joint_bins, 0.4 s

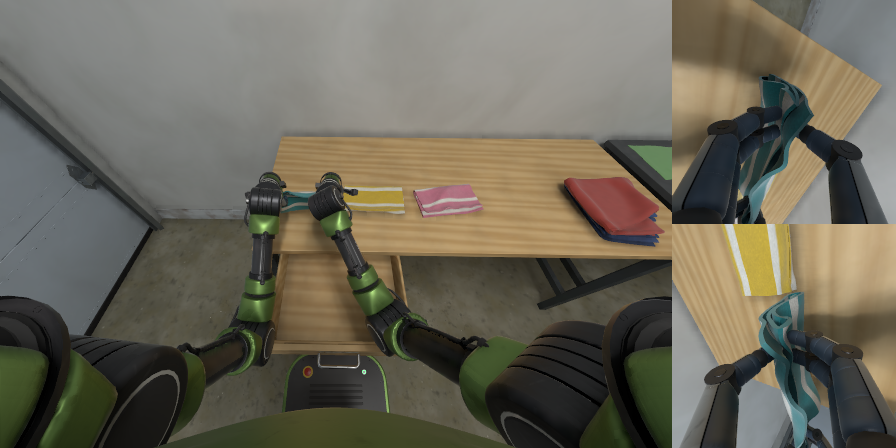R joints -31 20 103 -38 -63 -144, 655 17 937, 50 0 -87, -86 10 -49, 5, tips 0 -11 143, 12 11 145, -12 11 145. L joints -6 11 116 -17 -60 -159, 656 198 937, 50 0 -87, 84 24 48, 3, tips 0 11 144, 12 -10 145, -12 -10 144. Torso joints 538. Base. Head 0 54. Camera 106 1 1534, 58 0 -81, 0 -100 0

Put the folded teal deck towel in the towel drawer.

129 120 141 129 123 126 0 128 128 128 128 128 128 128 128 128 122 122 137 122 124 132 0 128 128 128 128 128 128 128 128 128 128 128 128 128 128 128
